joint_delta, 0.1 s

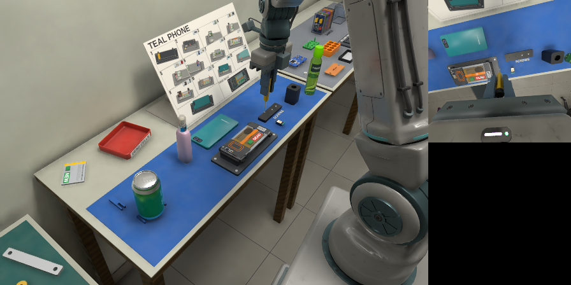R joints 18 22 -26 110 13 50 -38, 418 -282 873, 0 1 -100, -20 -98 -1, 14. Torso joints 404. Base. Camera 120 431 1359, 41 -62 -67, -84 -55 0

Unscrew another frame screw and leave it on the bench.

R503547464462544506648486 B500500500
